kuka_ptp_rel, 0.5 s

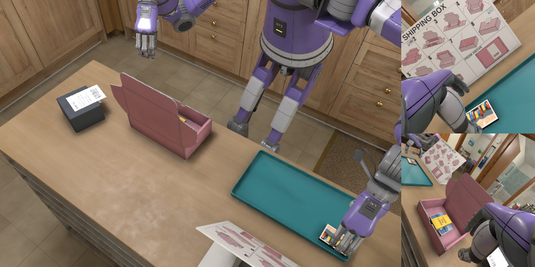R joints 44 30 8 127 -121 106 172, 437 -220 213, 9 6 -99, 79 61 11, 36, tips 15 21 124, 21 73 125, 4 72 125, -13 73 121. L joints 116 84 -120 84 89 -29 6, 474 528 75, 0 0 -100, -100 -8 0, 74, tips 15 -3 124, 21 -92 126, 4 -91 125, -13 -91 121. Torso joints 482. Base. Camera 945 483 864, -45 -43 -79, -69 72 0

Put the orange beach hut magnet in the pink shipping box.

L: PTP_REL {A1 -6.43, A2 -2.30, A3 -1.79, A4 -2.33, A5 1.35, A6 8.05, A7 0.21}
L: GRIP(57.2)
L: SET_thumb({thumb_x 0.1, thumb_y -7.0, thumb_z 0.0})
L: SET_index({index_x 0.0, index_y 4.0, index_z 0.0})
L: SET_middle({middle_x 0.0, middle_y 2.6, middle_z 0.0})
L: SET_ring({ring_x 0.0, ring_y 2.6, ring_z 0.0})
